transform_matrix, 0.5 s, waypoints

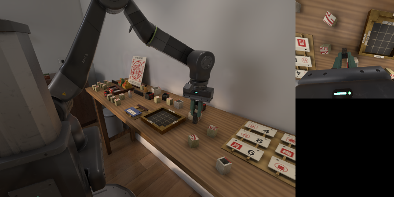R -62 -549 78, 0 0 -100, 86 51 0, 17. Base. Camera -484 -179 396, 86 -31 -41, -36 -93 -6
matrix: -0.512 0.859 -0.002 -0.062 0.859 0.512 0.000 -0.549 0.001 -0.002 -1.000 0.078; gripper: 0.017
base: 0.000 0.000 0.000

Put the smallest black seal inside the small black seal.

matrix: -0.740 0.672 -0.003 0.040 0.672 0.740 0.001 -0.493 0.003 -0.001 -1.000 0.117; gripper: 0.000
